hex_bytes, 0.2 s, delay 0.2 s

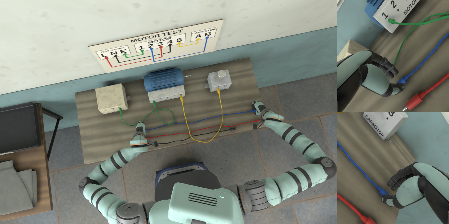R 418 1457 312, 1 100 0, -22 0 97, 20, tips 13 23 104, 18 56 105, 3 56 105. L -172 1456 207, 0 100 0, 16 0 -99, 21, tips 13 -23 104, 17 -56 105, 4 -57 105. Base. Camera 1485, -3 98 21, 100 3 0

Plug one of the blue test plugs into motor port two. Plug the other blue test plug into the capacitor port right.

7FB802826800800800CC88008027FF8008018018008008007FA7FD82D800800800CB08037F37FE80080D7FE7FF815801800800800
